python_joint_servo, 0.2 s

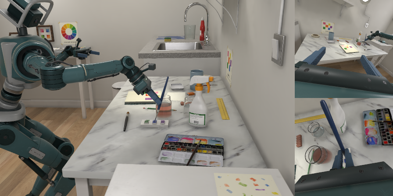R joints 66 85 -66 101 -121 62 49, 506 -540 116, 57 -29 -77, -45 -89 1, 9. L joints -1 46 28 108 -60 69 -54, 438 326 205, 55 -83 -7, -84 -55 1, 110. Torso joints 261. Base. Camera -7 -1590 507, 38 87 -31, 91 -41 -3
right.servo_j([1.153, 1.490, -1.158, 1.756, -2.111, 1.080, 0.856])
right.gripper.move(0.009)
left.servo_j([-0.020, 0.798, 0.486, 1.887, -1.046, 1.206, -0.935])
left.gripper.move(0.110)
torso.move(0.261)
base.move(0.000, 0.000, 0.000)

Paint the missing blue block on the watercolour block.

right.servo_j([1.153, 1.475, -1.156, 1.755, -2.122, 1.091, 0.865])
right.gripper.move(0.000)
